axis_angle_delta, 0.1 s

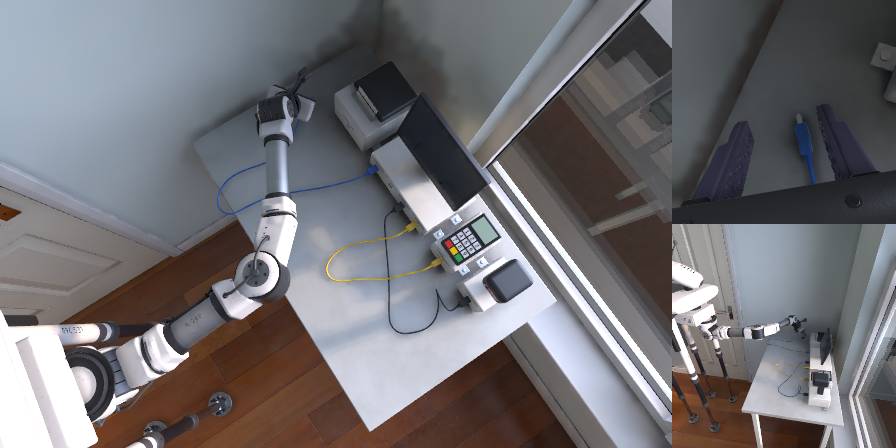R 866 444 55, 42 43 -80, 66 -75 -6, 51. Base. Camera 685 -113 1182, 9 19 -98, 89 -46 0

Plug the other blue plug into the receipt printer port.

position: 0.2 -0.9 -0.9; rotation: 0.76 0.65 0.00 5.4; gripper: 1.9
base: 0.0 0.0 0.0
